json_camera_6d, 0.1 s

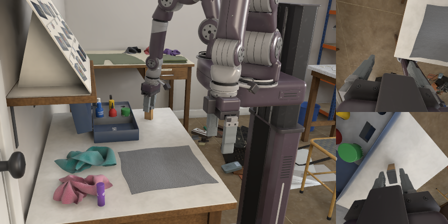R -90 -20 1540, -13 91 39, 44 -30 85, 42. L 132 71 839, -3 94 34, -24 -34 91, 94. Base. Camera 574, 3 -94 -35
{"right": {"position": [-0.090, -0.020, 1.540], "rotation": [-0.890, -0.279, 0.360, 0.437, -0.298, 0.849], "gripper": 0.042}, "left": {"position": [0.132, 0.071, 0.839], "rotation": [-0.969, 0.053, -0.239, -0.243, -0.340, 0.909], "gripper": 0.094}, "base": [0.000, 0.000, 0.000]}

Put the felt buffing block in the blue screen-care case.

{"right": {"position": [-0.089, -0.020, 1.540], "rotation": [-0.890, -0.281, 0.360, 0.437, -0.299, 0.848], "gripper": 0.042}, "left": {"position": [0.132, 0.071, 0.839], "rotation": [-0.970, 0.053, -0.239, -0.243, -0.340, 0.909], "gripper": 0.094}, "base": [0.000, 0.000, 0.000]}
